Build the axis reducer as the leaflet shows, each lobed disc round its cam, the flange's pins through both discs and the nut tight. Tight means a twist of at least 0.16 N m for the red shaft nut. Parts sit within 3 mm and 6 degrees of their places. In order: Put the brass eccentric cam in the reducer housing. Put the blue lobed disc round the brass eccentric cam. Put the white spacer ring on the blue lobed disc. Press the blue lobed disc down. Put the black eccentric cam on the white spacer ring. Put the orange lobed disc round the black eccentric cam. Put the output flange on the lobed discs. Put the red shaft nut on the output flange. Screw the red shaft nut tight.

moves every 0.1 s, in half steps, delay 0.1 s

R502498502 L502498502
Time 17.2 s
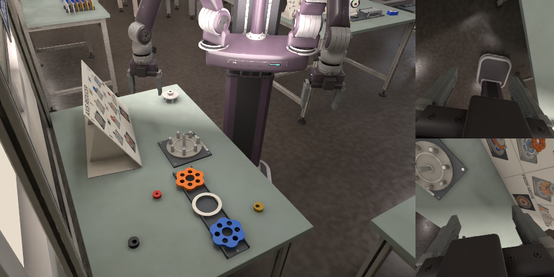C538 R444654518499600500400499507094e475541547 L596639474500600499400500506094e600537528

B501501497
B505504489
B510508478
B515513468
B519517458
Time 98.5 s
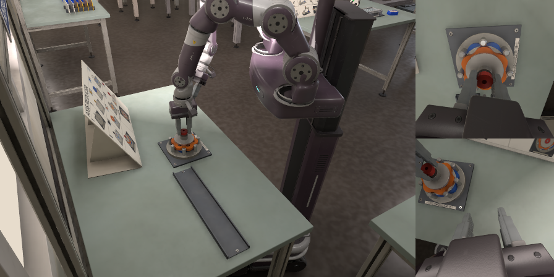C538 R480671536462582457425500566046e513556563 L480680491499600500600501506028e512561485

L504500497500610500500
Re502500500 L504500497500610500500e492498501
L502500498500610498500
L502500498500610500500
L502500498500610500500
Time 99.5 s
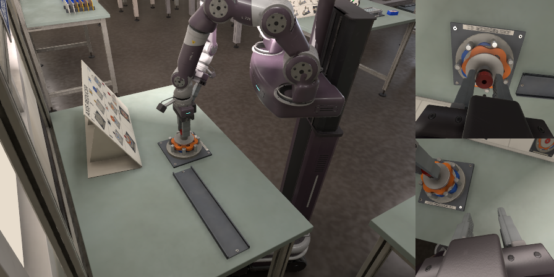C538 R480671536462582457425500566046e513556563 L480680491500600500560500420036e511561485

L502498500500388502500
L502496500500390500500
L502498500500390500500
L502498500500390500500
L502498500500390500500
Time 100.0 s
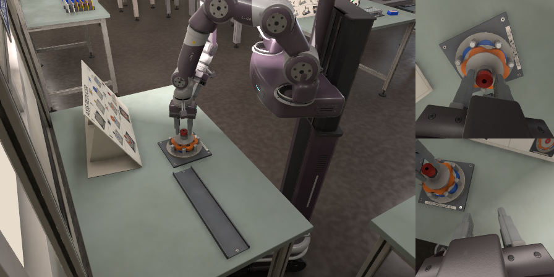C538 R480671536462582457425500566046e513556563 L480680491500600500598500521036e511561484

L502498500500390500500
L502500500500390500500
L502500500500392500500
L502498500500392500500
L502498500500390500500
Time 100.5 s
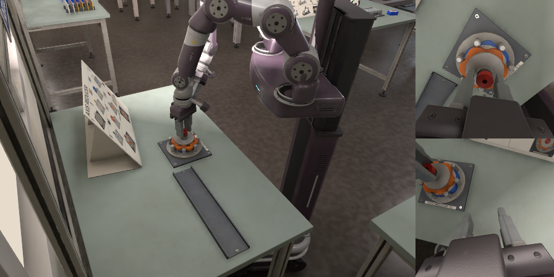C538 R480671536462582457425500566046e513556563 L480680491499600500532500595036e511561485

L502498500500388500500
L502498500500390500500
L502498500500390500500
L502498500500390500500
L502500500500390500500
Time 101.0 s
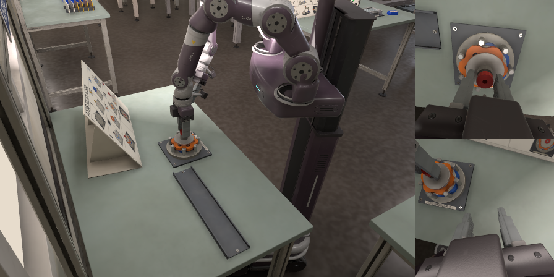C538 R480671536462582457425500566046e513556563 L480680491500600500443500582036e511561485

L502500500500390500500
L502498500500390500500
L502498500500390500500
L502498500500388502500
L502498500500390502500
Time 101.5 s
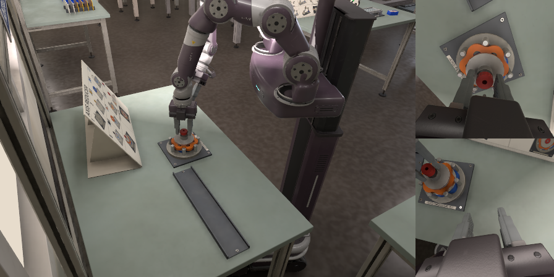C538 R480671536462582457425500566046e513556563 L480680491500600500400500491036e511561485

L502498500500392500500
L502498500500400500500
L502498500498436500500
hold
hold
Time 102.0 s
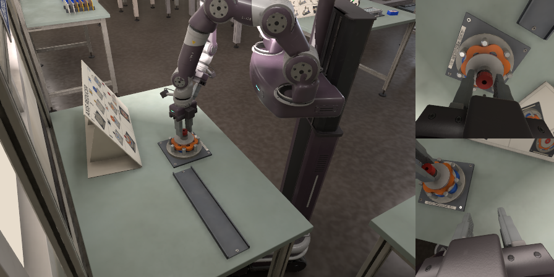C538 R480671536462582457425500566046e513556563 L480680491500600500429500429036e511561485

hold
L502500500500546500483
L502500500502592500500
L502498500502610500500
L502498500500610500500
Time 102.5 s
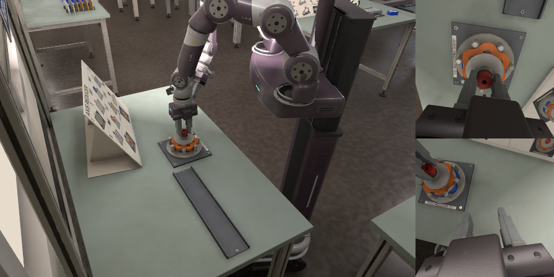C538 R480671536462582457425500566046e513556563 L480680491500600500403500477028e511561485

L502498500500610500500
L502498500500610500500
L504498499500610500500
L504498499500610500500
L504498499500610498500
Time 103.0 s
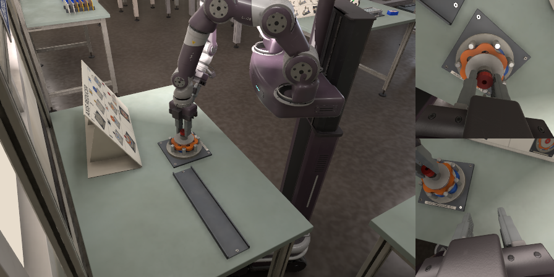C538 R480671536462582457425500566046e513556563 L480680491499600500430500572028e512561485

L504498499500610498500
L504498499500610500500
L504498499500610500500
L504498499500610498500
L504498499500610498500
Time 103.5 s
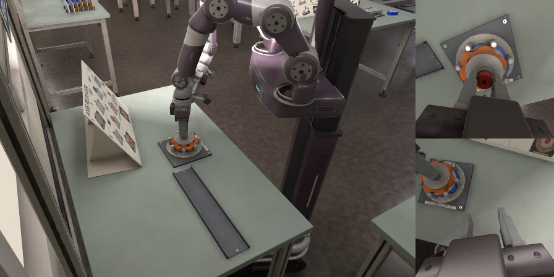C538 R480671536462582457425500566046e513556563 L480680491499600500526500596028e511561485

L504498497500610500500
L504498497500612500500
L504498497500610500500
L504498497500610500500
L504498497500610500500
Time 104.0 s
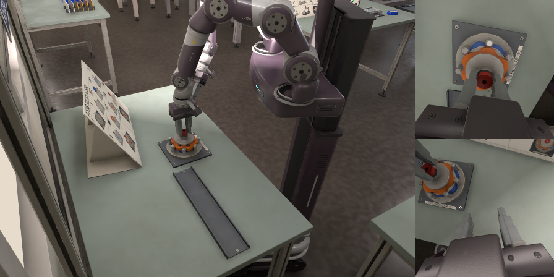C538 R480671536462582457425500566046e513556563 L480680491499600500599501516028e511561485

L504498497500608500500
L504498497500610500500
L504498497500610500500
L502498498500610500500
L502498498500610500500
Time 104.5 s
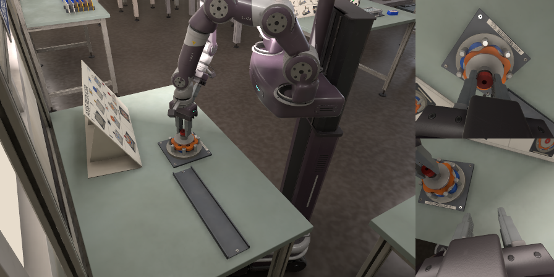C538 R480671536462582457425500566046e513556563 L480680491500600500572501430028e512561485

L502498498500610500500
L502498498498594500510
L502498498498518500507
L502498498500436500500
L502498500500396500500
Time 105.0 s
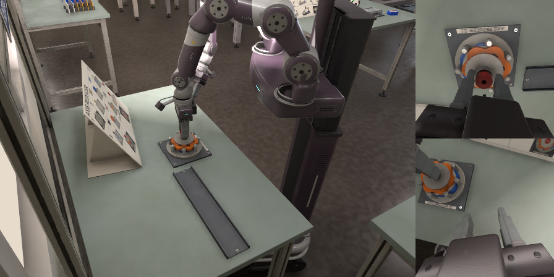C538 R480671536462582457425500566046e513556563 L480680491500600500541500409035e512561485

L502498500500388500500
L500498500500390500500
L500500500500390500500
L502500500500392500500
L504498499500390500500
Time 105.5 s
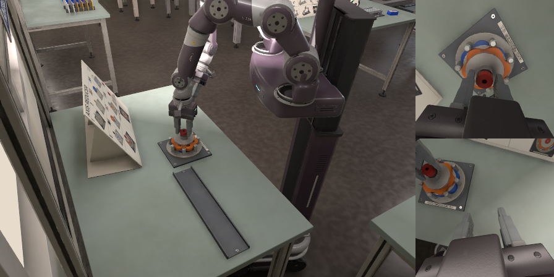C538 R480671536462582457425500566046e513556563 L480681491500600500599500490035e511561484

L504498499500388500500
L502498500498390500500
L502498500498392500500
L502498500500390500500
L502498500500390500500
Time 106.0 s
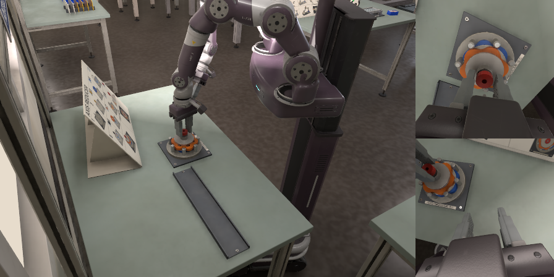C538 R480671536462582457425500566046e513556563 L480680491500600500559500581035e512561485

L502498500500390500500
L502500500500388500500
L502500500500390502500
L502498500500390502500
L502498500500390500500
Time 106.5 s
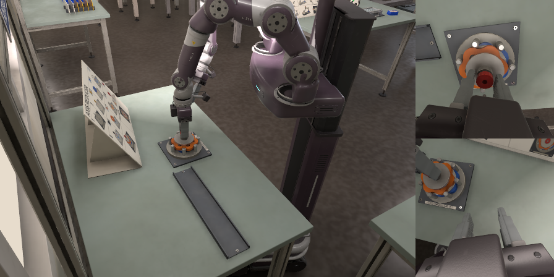C538 R480671536462582457425500566046e513556563 L480681491499600500461500592035e512561485

L502498500500390500500
L502498500500390500500
L502498500500390500500
L502498500500390500500
L502498500500390502500
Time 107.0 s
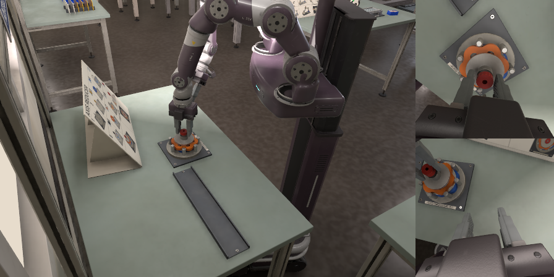C538 R480671536462582457425500566046e513556563 L480680491500600500401500512035e512561485

L502498500500390502500
L502498500500390500500
L502498500500406500484
L502498500500484500500
L502500500500564500500
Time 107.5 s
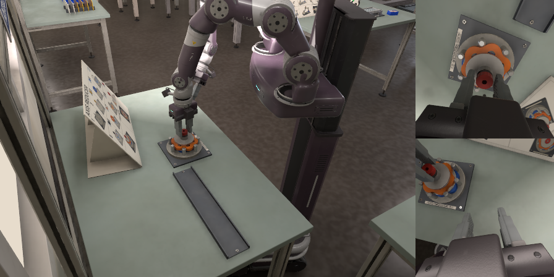C538 R480671536462582457425500566046e513556563 L480680491500600500419500442028e512561484

L502500500500604500500
L502500500500612500500
L502500500500610500500
L502500500500610500500
L504500499500610500500
